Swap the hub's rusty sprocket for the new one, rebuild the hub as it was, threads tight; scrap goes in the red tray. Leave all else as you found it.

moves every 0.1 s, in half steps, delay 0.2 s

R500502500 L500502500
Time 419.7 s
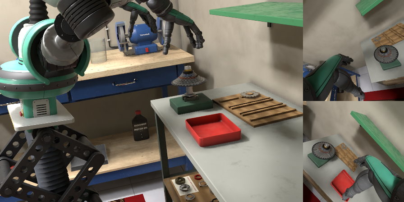C520 R515555525500600499588501547096t515488623i521606624m504606625r487607622l472604602e461513435 L481549605500600500412500453096t515512623i521394624m504394625r487393622l472396602e404525653

hold
Ri501500500r500489501l500498501
Ri502500500m501500500r500458494l502476507
Rm502500500r502436467l506446496
Rm502500500r503448447l507438468
Ri501500500r502475456l504461454
Rl502488462
Rl500500484
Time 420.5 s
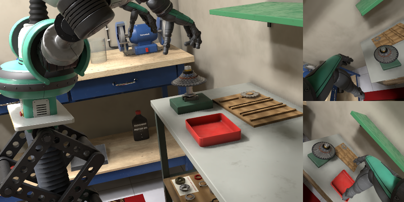C520 R515555525500600499588501547096t515488623i523606624m506606625r489543592l477551599e461513435 L481549605500600500412500453096t515512623i521394624m504394625r487393622l472396602e404525653

Ri500498501r500501495l501501494
Rt500506501i500491501m500494500 L493502512
Rt500511501i500486501m500488500 L483502529
Rt500511501i500488500m500488500 L467502555
Rt500513500i500490499m500488500 L454502577
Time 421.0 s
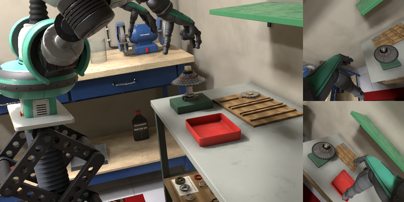C520 R516555525500600499588501547096t515489623i524602625m506605625r490540567l479539560e461513435 L481549605500600500412500453096t515512623i521394624m504394625r487393622l472396602e403525654

Rt500513500i500489500m500488500 L446502591
Rt500513500i500488500m500488500 L443500596
Rt500513500i500488500m500488500 L442500598e399520517
Rt500510500i500495500m500489500 L444502599e402518509
Rt500503500i500496500m500495500 L445502597e405518500
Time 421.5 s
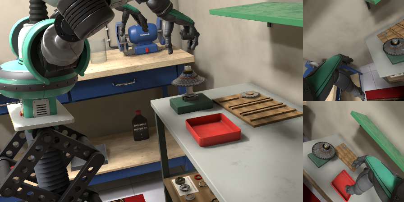C520 R515555526500600499588501547059t515509624i524582625m506585625r490540567l479539559e461513435 L470549625500600500412500453096t515512623i521394624m504394625r487393622l472396602e384531661

Rt500502500m500496500 L446502596
Rt500504499i500497499m500497499r500500499 L454502582
Rt501521496i499490498m500489497r500500497l500500498 L463502562
Rt500502500i500499500m500499500r500500499l500499500 L478502538
Rt500496501i500502501m500503501l500500501
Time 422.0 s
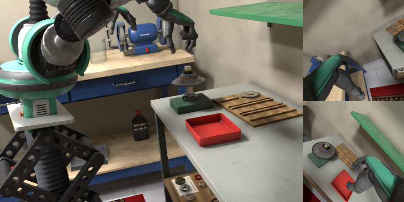C520 R515555526500600499588501547041t515518624i523574625m506574625r490540566l479539559e461513435 L456549649500600500412500453096t515512623i521394624m504394625r487393622l472396602e361536661

Rr500500501 L499502502
hold
hold
hold
hold
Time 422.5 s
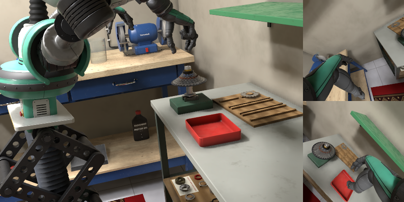C520 R515555526500600499588501547040t515519624i523574625m506575625r490540566l479539560e461513435 L453549653500600500412500453096t515512623i521394624m504394625r487393622l472396602e357537660

R498504499 L500504500
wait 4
R501500498
R503500495502504501500
R506498490505506503500
R506498485508510502500e494514490
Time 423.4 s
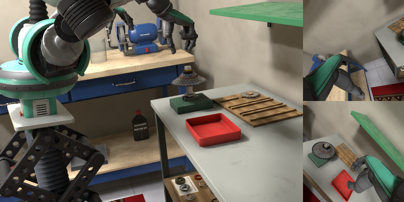C520 R515555525500600499589501547040t515519624i523574625m506575625r490540566l479539560e461514435 L453549653500600500412500453096t515512623i521394624m504394625r487393622l472396602e357537660

R509498480510512503500e491516488
R511496478511514504500
R512496477512516507500
R513498475514518508500e496534486
R513500478517518510500e496536486
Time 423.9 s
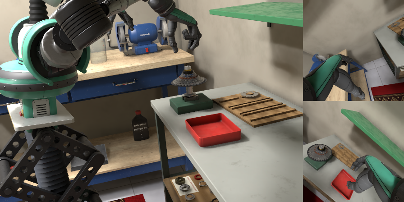C520 R518554521497600508593500537040t515519624i523574625m506575625r490540566l479539560e460518432 L453549653500600500412500453096t515512623i521394624m504394625r487393622l472396602e357537660

R511500481519518511500e500542488
R510502487520516514500e507548492
R506506494519514516500e510552494
R504506505520512517500e518554501
R501506514518510517500
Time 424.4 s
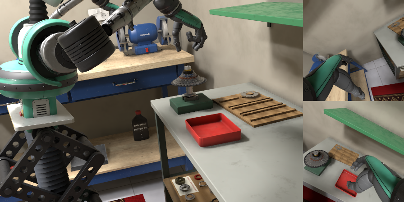C520 R520554517489596525597505523040t515519624i523574625m506575625r490540566l479539560e460530428 L453549653500600500412500453096t515512623i521394624m504394625r487393622l472396602e357537660

R498506527518508517500e534554518
R495506536515504518500e540546526
R490500548513500517500e543534533
R486498559510498515500e552532542
R482492566506496513500e556522551
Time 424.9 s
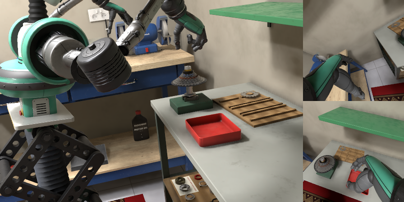C520 R520554524477588540597517518040t515519624i523574625m506575625r490540566l479539560e467543431 L453549653500600500412500453096t515512623i521394624m504394625r487393622l472396602e357536660

R477488570501494510500e557512557
R473484573496492507500e555494560
R469480572492492505500e553480564
R465478570490492501500e547468565 L498502499
R464480565486494496500e541460564
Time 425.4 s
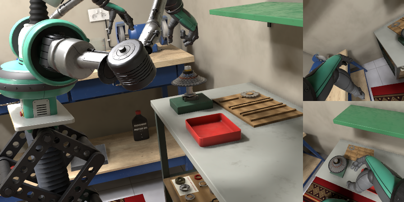C520 R514551542466585541594526523040t515519624i523574625m506575625r490540566l479539560e481547444 L454549653500600500412500453096t515512623i521394624m504394625r487393622l472396602e357537661

R464478560483496493500e534448564
R467478552480498491500e526438562
R469478544479500488500e517432557
R473478538479502485500e511432553 Le500500500
R477482531480504483500e504436549
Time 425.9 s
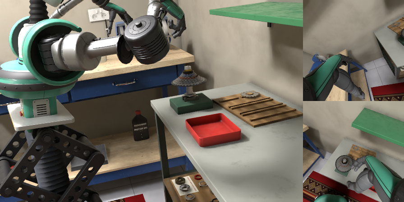C520 R506545557469591526594525523040t515519624i523574625m506575625r490540566l479539560e491536461 L453549653500600500412500453096t515512623i521394624m504394625r487393622l472396602e357537660

R481480524481506482500e497434545
R485482517483508481500e492440537
R488480512483510481500e488440532
R491484507485510482500e485446529
R495484504487508483500e484452523
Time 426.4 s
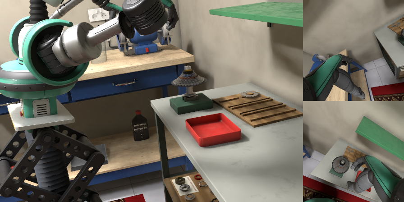C520 R502540563485598511598514514040t515519624i523574625m506575625r490540566l479539560e492520472 L454549654500600500412500453096t515512623i521394624m504394625r487393622l472396602e357537661

R499486502489508487500e484460519
R500488500493508489500e486468515
R500492500494506490500e488476512
R498496499e493486508
R500498500498502496500e495490504
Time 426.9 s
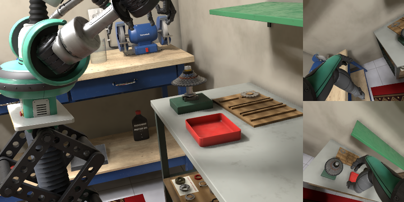C520 R501536563498600502600502506040t515519624i523574625m506575625r490540566l479539560e488508478 L453549653500600500412500453096t515512623i521394624m504394625r487393622l472396602e357537661

R500500500
hold
hold
hold
B501503497
B506512488
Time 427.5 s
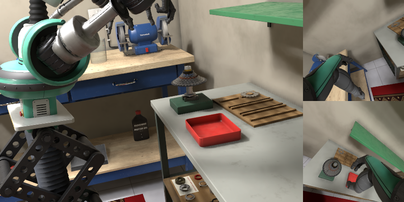C520 R501535563500600500600500504040t515519624i523574625m506575625r490540566l479539560e487506479 L453549653500600500412500453096t515512623i521394624m504394625r487393622l472396602e357537661

B514525475
L499506509500500500500 B522538461
L502510515 B527547452
B530551448
B530550449
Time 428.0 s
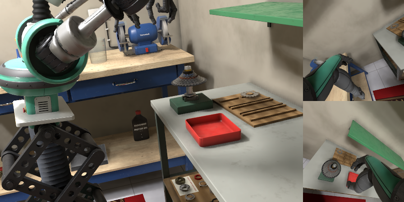C520 R503535565500600501600500496040t515519624i523574625m506575625r490540566l479539560e483506483 L463548660500600501408500460096t515512623i521394624m504394625r487393622l472396602e365537672

B526544454
B520535463
B512522476
hold
hold
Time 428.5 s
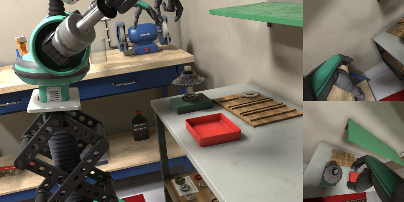C520 R510535575500600500598500480040t515519624i523574625m506575625r490540566l479539560e476506495 L485549674500600500403500475096t515512623i521394624m504394625r487393622l472396602e391537701

hold
hold
hold
hold
hold
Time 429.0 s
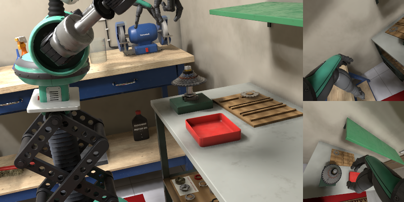C520 R509535573500600500598500480040t515519624i523574625m506575625r490540566l479539560e475506496 L485549672500600501403500476096t515512623i521394624m504394625r487393622l472396602e394537704

hold
hold
hold
hold
R502508501e508514502 L502508501
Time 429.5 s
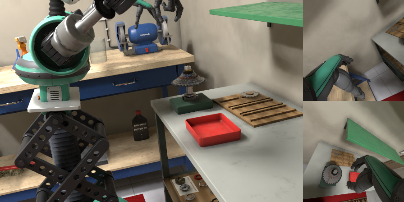C520 R510535574500600500598500480040t515519624i523574625m506575625r490540566l479539560e475506496 L485549673500600500403500476096t515512623i521394624m504394625r487393622l472396602e394537704

R502520501e522540506 L502520501e509524501
R503536499499500502500e533566510 L503536499499500502500e514546504
R504548500e535580511 L503550499e514556504
R504560500e537588512 L503558502e511562504
R502560501e532582509 L502558501e509564505
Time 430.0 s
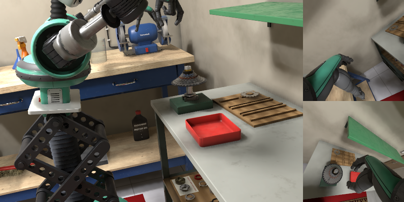C520 R510540574500600500598500480040t515519624i523574625m506575625r490540566l479539560e479513497 L486554673499600500403499476096t515512623i521394624m504394625r487393622l472396602e395541704

R500554500e522564506 L500554500e511562504
R500550500e515550502 L498552499e511560504
R498552499501500503500e512544500 L499552502499500502500e511560504
R500550500e512540500 L500550500e511558504
R500540500500500500500e509532501 L500540500e511548504
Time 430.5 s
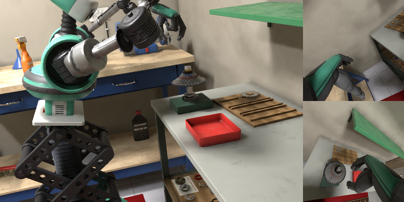C520 R511555574500600500598500480040t515519624i523574625m506575625r490540566l479539560e486533498 L486568673499600500403499476096t515512623i521394624m504394625r487393622l472396602e397557705

R500532500e506528501 L500534500e510542503
R498540499e507532500 L497538501e510548503
R497542501e509534501 L498542499e511552504
R497540501e507532500 L500542500500500500500e510550503
R498538499e507532500 L497538501e510548503
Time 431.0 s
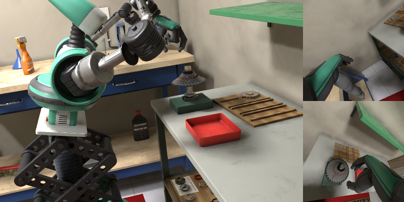C520 R511565574499600500598501480040t515519624i523574625m506575625r490540566l479539560e488542498 L486579673498600500403499476096t515512623i521394624m504394625r487393622l472396602e399570706

R497536498e505530499 L496536500e510550503
R496526500e503526502 L496526500501500498500e516548505
R494512499501500498500e502520504 Le525546505
Re499508502 L496502500
R498496499 L498498499498500499500
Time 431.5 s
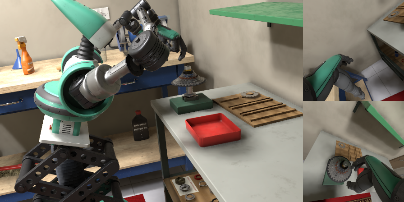C520 R510573574499600500598501479040t515519624i523574625m506575625r490540566l479539560e490550498 L486587673499600501403500476096t515512623i521394624m504394625r487393622l472396602e401582707

hold
hold
hold
R522512506498512499500 L502506501
R541516513498522499500e501484526
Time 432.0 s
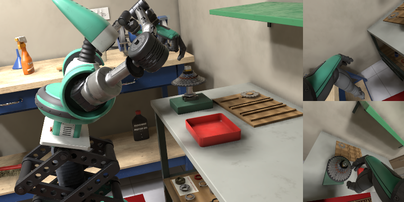C520 R509572574500600500598500480040t515519624i523574625m506575625r490540566l479539560e490551498 L485586673500600500403500476096t515512623i521394624m504394625r487393622l472396602e403586708

R557522522499532502500e496470537
R561524522499534502500e492464542
R546534516500526500500e492470530
R525540508499514497500e492482514 Le506504501
R508530502501506498500e495490504
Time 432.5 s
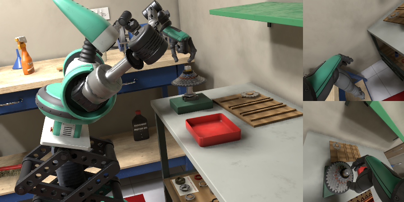C520 R521577578499600499591500458040t515519624i523574625m506575625r490540566l479539560e490546505 L485586673500600500403500476096t515512623i521394624m504394625r487393622l472396602e403586708

hold
hold
hold
R502512501t500504500i500497500m500497500
R502522501t500506500i500498500m500498500
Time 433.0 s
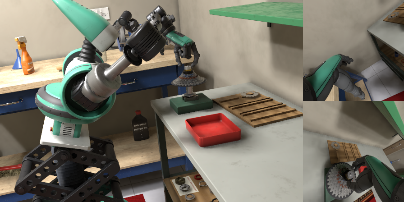C520 R523581578500600499589500455040t515519624i523574625m506575625r490540566l479539560e489544506 L485586673500600500403500476096t515512623i521394624m504394625r487393622l472396602e403585707

Rt501516497i500493499m500493498r500501498l500500498
R500508500t500504500i500496500m500496500r500501500l500499500
Rt500503500i500496500m500496500r500500501
Rt499495501i500497500m500497501
Ri500496500m500496500l501500500
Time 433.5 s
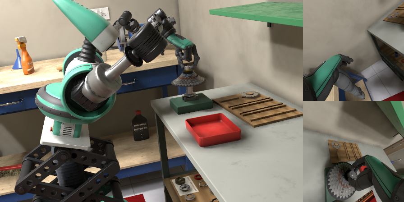C520 R523584578500600499589500455025t515528624i523568625m506569625r490541565l478539559e490545506 L485586673500600500403500476096t515512623i521394624m504394625r487393622l472396602e403585708

Ri500496500m500496500
Ri500496500m501500500
Rt500505499i500498499m500498499
Rt502519495i499492497m500492497r500500498l500501498
Rt503530489i498487495m499486494r500500497l500500497
Rt504530487i498484494m499484493l501500497
R498502499500492500500t503524491i498487496m499486495r500500497l501500497
R498502499500454500500t502520493i498488496m500488495r500500497
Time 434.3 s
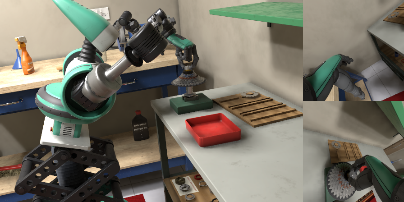C520 R524584578500600499589500455017t515531623i523563625m506564625r490540565l479539558e490545506 L486586673500600500403500476096t515512623i521394624m504394625r487393622l472396602e403585707

R498502499500412500500t501518494i498489497l500500498e489534424
R499502497502388501500r500500497l500500498
R499502497502382501500t500521492l500500498
R499502497500382500500t501524490i498487495m500487494r500501497l500501498e485562426
R501502498500390500500t501528489i498485495m500485494l500501498
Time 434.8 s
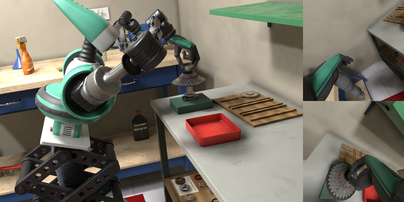C520 R523584578500600499600500504016t516532623i524562625m506564625r490540561l479539554e488551494 L486586673500600500403500476096t515512623i521394624m504394625r487393622l472396602e403586708

R500500500503428499500t501529487i498485494m499485493r500501498
Rr500501498l500501499
R500502500m499485493l500501499
R500502500500500500500
Rr499502499l500501499
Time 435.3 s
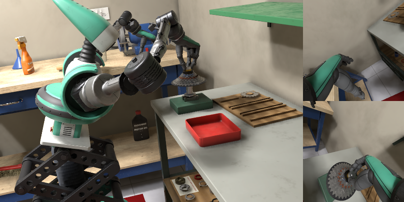C520 R523584578500600500571500570015t516532623i524561625m505563624r490541557l478540552e486563483 L486586673500600500403500476096t515512623i521394624m504394625r487393622l472396602e403586708

Rt501522491i497489496m500489495
Rt500515495i498493498m500492497r500501500
Rt500505499i500497499m500497499r500499500
Rt501500500i501500500m500501500l500499501
Rt500499500i501501500m500501500r500499500
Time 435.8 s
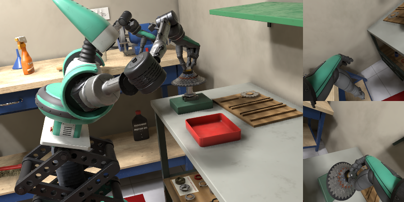C520 R523584578500600500571500570016t515531623i524562625m505563625r490543556l478542551e486563483 L485586673500600500403500476096t515512623i521394624m504394625r487393622l472396602e403586708

Rt500499500i500502500m500502500
R500502500t500499500i500502500m500502500
Rt500495500i500506500m500506500r500500502l501500501
Rt499493500i499506500m500505500l501500503
Rt499495500m501503500r500499505l501499503
Rl501498506
R503502499
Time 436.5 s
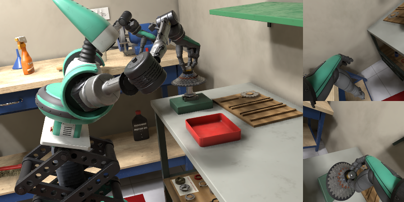C520 R524584578500600500571500570031t515524624i524569625m505570625r490541558l478541553e486563483 L486586673500600500403500476096t515512623i521394624m504394625r487393622l472396602e403586708

R521502501499500502500t500500501r500500502
R538502502r500500502l500500502
R541504513i500501500r500500502
R532504524r500500502e514488527
R515502534t501504499r500500502
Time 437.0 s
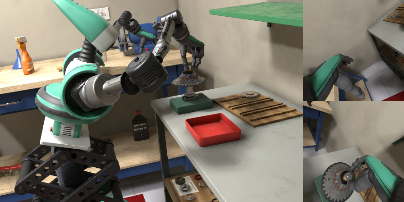C520 R529584578499600499571501570034t514520625i524570625m506570625r490540563l479539559e487563484 L485586673500600500403500476096t515512623i521394624m504394625r487393622l472396602e403586708

R497502540t503506499r500500502
R475502534t505506499
R460502520t509504500
R454502499t510498501
R462502478t508493502
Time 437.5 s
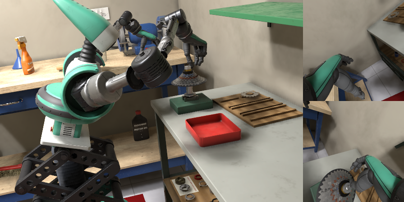C520 R530584586499600499571501570026t510530622i524571625m506570625r490540566l479539559e491561490 L486587673500600500403500476096t515512623i521394624m504394625r487393622l472396602e403586707

R483502462t504492502
R503502460t499494501
R522502471t496497501
R534502485t495499500e496498495
R537502504t495501500e508496514
